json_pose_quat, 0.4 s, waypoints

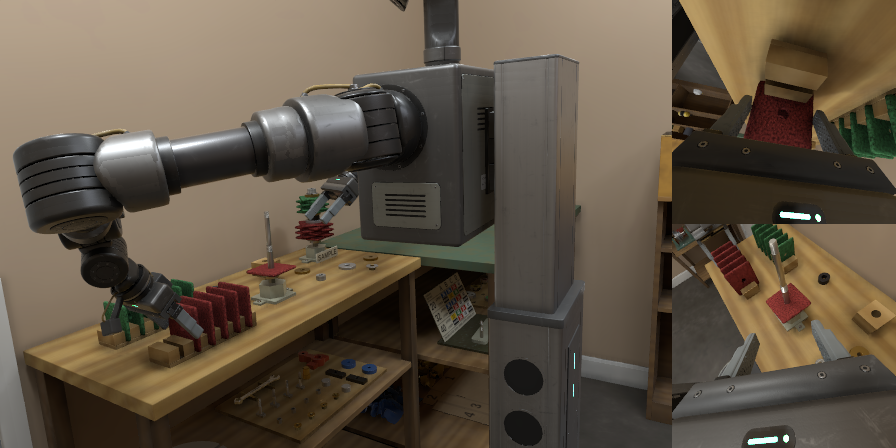R 452 -151 188, 34 69 -64, 89 -45 0, 74. L 471 298 56, -2 -61 -79, 100 -3 0, 85. Base. Camera -313 910 418, 55 -82 -19, -84 -55 -6
{"right": {"position": [0.452, -0.151, 0.188], "rotation": [0.224, -0.771, -0.476, -0.359], "gripper": 0.074}, "left": {"position": [0.471, 0.298, 0.056], "rotation": [0.224, 0.681, 0.658, -0.232], "gripper": 0.085}, "base": [0.000, 0.000, 0.000]}

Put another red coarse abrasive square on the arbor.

{"right": {"rotation": [0.223, -0.771, -0.476, -0.360]}, "left": {"position": [0.474, 0.281, 0.179], "rotation": [0.283, 0.766, 0.553, -0.165]}}
